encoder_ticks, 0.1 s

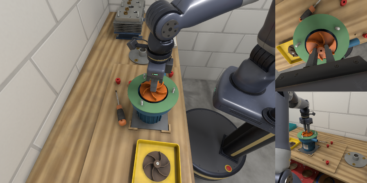R joints -49 35 69 0 75 -152, 392 383 215, 1 1 -100, 36 -93 0, 24. Torso joints 518. Base. Camera 262 693 596, 33 -52 -78, -85 -53 0
1490,2446,2833,2046,2905,320,24,518,0,0,2048

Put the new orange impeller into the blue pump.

1490,2449,2835,2046,2901,320,0,518,0,0,2048
